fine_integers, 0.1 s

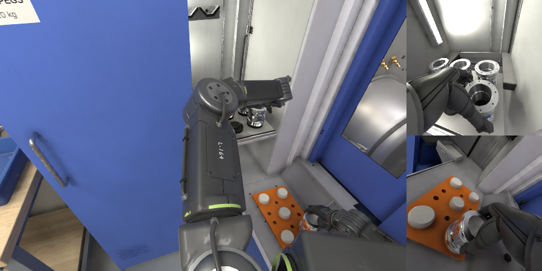R 466 -133 686, 1 0 -100, 95 32 1, 64, tips 12 3 106, 18 82 106, 4 76 106, -10 78 102, -23 80 90. L 724 130 1039, 47 -25 -85, -46 -89 1, 81, tips 12 15 100, 18 -94 102, 3 -95 103, -10 -95 99, -23 -90 84. Base. Camera 5 220 1478, 75 14 -64, 17 -99 -2
46557,-13326,68550,18288,25514,94,6403,1200,282,10565,1804,8250,10579,366,7640,10579,-1047,7842,10223,-2282,7963,8995,72355,13049,103861,28172,-6813,8020,8060,1237,1545,10040,1767,-9364,10167,289,-9470,10306,-1035,-9494,9921,-2313,-9016,8414,0,0,0

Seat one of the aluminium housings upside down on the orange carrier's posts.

46564,-13292,67473,18294,25524,90,4920,1481,4225,10117,1618,5928,10777,325,6016,10255,-1046,7858,10223,-2273,7963,9000,72952,12749,102778,28165,-6826,8079,8060,1246,1579,10022,1771,-9453,10131,295,-9558,10301,-1032,-9495,9919,-2402,-9206,8293,-2,-2,-3
